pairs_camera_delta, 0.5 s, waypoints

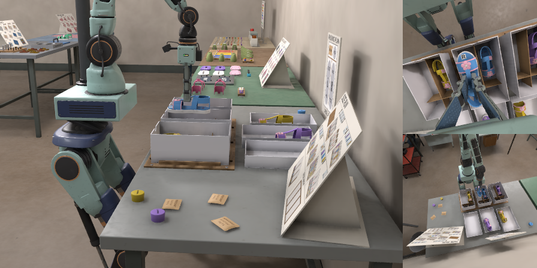R -51 -139 1671, -2 96 30, 10 -29 95, 11. Base. Camera 524, 0 -96 -29

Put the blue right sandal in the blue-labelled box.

position x=+2 y=+61 z=+18 rotation rx=+0.0 ry=-1.4 rz=-0.4 grip=-11 | base forward=+0 left=+0 turn_left=+0.0
